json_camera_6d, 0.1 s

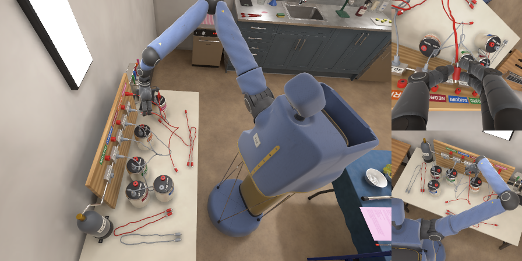R -307 -117 1229, -12 77 62, 39 61 -69, 9, tips 0 -17 176, 15 13 178, -15 17 178. Base. Camera 1460, 6 -57 -82
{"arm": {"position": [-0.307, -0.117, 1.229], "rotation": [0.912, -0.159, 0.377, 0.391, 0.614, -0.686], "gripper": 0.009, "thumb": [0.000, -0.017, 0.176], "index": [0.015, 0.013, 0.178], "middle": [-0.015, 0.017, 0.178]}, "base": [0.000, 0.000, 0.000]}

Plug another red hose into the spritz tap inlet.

{"arm": {"position": [-0.341, -0.140, 1.275], "rotation": [0.954, -0.124, 0.273, 0.281, 0.687, -0.669], "gripper": 0.000, "thumb": [0.000, 0.008, 0.164], "index": [0.015, -0.006, 0.169], "middle": [-0.015, -0.003, 0.169]}, "base": [0.000, 0.000, 0.000]}
